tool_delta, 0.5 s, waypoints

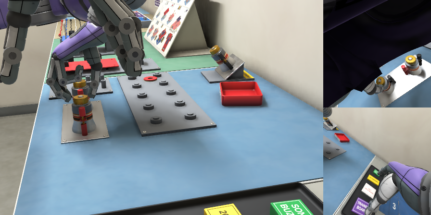R -95 93 381, 0 100 0, 97 0 22, 96, tips 15 -12 123, 21 106 124, 4 106 125, -13 107 122. L -169 227 723, 0 100 -1, 99 0 17, 31, tips 15 -24 125, 24 -70 126, 6 -69 125, -10 -40 66. Base. Camera 302, -1 34 94, 100 4 0

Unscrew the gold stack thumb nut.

R500500500500500500500 L501501506500500577500t500500500i500500500m500500500r500500500 B500500500
